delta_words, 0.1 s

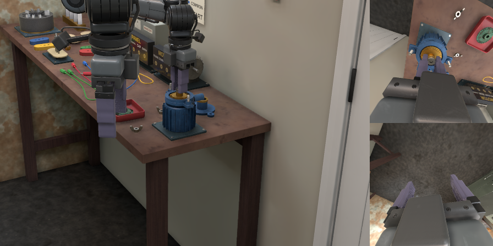R -119 447 980, 0 100 0, -8 0 -100, 94. L -6 666 1680, 0 100 0, -63 0 78, 20. Base. Camera 1622, 1 42 91, 100 -1 0

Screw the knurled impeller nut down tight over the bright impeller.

R right 0 L right 0 tipaway 0 open 15 B500500500
